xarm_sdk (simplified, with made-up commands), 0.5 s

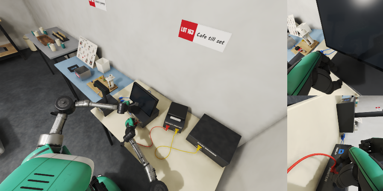R 592 145 47, 72 -4 -69, 7 100 2, 4, tips 15 33 124, 16 59 124, 7 46 63, -10 43 56, -22 41 51. L 642 243 99, 22 -13 -97, -59 -81 -3, 14, tips 15 -26 125, 15 -68 126, 6 -43 74, -10 -40 66, -22 -39 59. Base. Camera 242 -249 963, 51 45 -74, 68 -73 2
right.set_servo_cartesian([592.1, 144.5, 47.0, 178.2, 46.3, 174.4])
right.set_gripper_position(34)
right.move_thumb(15.3, 33.2, 123.5)
right.move_index(15.9, 58.5, 124.3)
right.move_middle(6.6, 45.5, 62.6)
right.move_ring(-9.9, 42.5, 56.1)
right.move_little(-21.7, 41.4, 51.2)
left.set_servo_cartesian([641.8, 242.5, 99.0, -178.1, -14.7, -36.8])
left.set_gripper_position(124)
left.move_thumb(15.1, -26.2, 124.5)
left.move_index(15.0, -67.5, 125.5)
left.move_middle(5.8, -43.1, 73.9)
left.move_ring(-10.0, -39.7, 65.8)
left.move_little(-21.6, -39.0, 59.3)
base.move(0.0, 0.0, 0.0)

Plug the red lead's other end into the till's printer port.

right.set_servo_cartesian([603.6, 145.3, 44.8, 178.3, 46.1, 174.5])
right.set_gripper_position(4)
right.move_thumb(20.1, 65.2, 108.5)
right.move_index(21.9, 29.5, 109.3)
right.move_middle(6.5, 44.8, 63.3)
right.move_ring(-10.4, 42.1, 56.6)
right.move_little(-21.3, 41.4, 51.2)
left.set_servo_cartesian([641.3, 242.7, 85.0, -179.6, -14.0, -36.7])
left.set_gripper_position(145)
left.move_thumb(15.3, -26.7, 123.7)
left.move_index(14.0, -72.3, 125.7)
left.move_middle(5.7, -43.1, 74.1)
left.move_ring(-10.0, -39.7, 66.0)
left.move_little(-20.9, -38.9, 59.2)
